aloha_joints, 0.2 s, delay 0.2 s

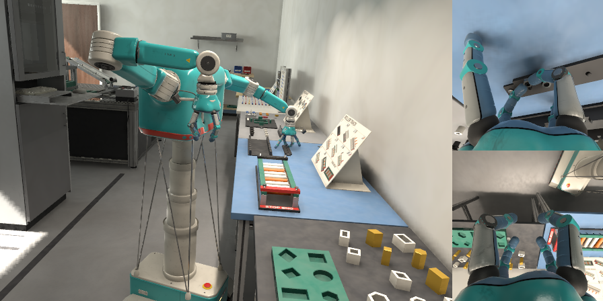R joints 66 117 -61 121 112 -85 -41, 301 -487 301, 0 0 -100, 45 89 0, 49, tips 0 -31 123, 31 0 123, 0 31 123, -31 0 123. L joints 30 78 -54 64 -87 63 -58, 383 654 8, 1 1 -100, 68 -74 0, 8, tips 0 11 111, 85 0 117, 0 -11 111, -83 0 119. Torso joints 485. Base. Camera 696 -1469 559, -30 91 -27, 94 33 6
[0.531, 1.369, -0.945, 1.114, -1.510, 1.098, -1.018, 0.07, 0.000, 0.011, 0.111, 0.085, 0.000, 0.117, 0.000, -0.011, 0.111, -0.083, 0.000, 0.119, 1.149, 2.040, -1.066, 2.109, 1.947, -1.485, -0.718, 0.38, 0.000, -0.031, 0.123, 0.031, 0.000, 0.123, 0.000, 0.031, 0.123, -0.031, 0.000, 0.123, 0.485, 0.000, 0.000, 0.000]

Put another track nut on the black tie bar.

[0.533, 1.372, -0.945, 1.116, -1.509, 1.102, -1.017, 0.00, 0.000, 0.009, 0.109, 0.080, 0.000, 0.120, 0.000, -0.005, 0.108, -0.087, 0.000, 0.116, 1.149, 2.039, -1.066, 2.109, 1.947, -1.486, -0.717, 0.38, 0.000, -0.031, 0.123, 0.031, 0.000, 0.123, 0.000, 0.030, 0.123, -0.030, 0.000, 0.123, 0.485, 0.000, 0.000, 0.000]
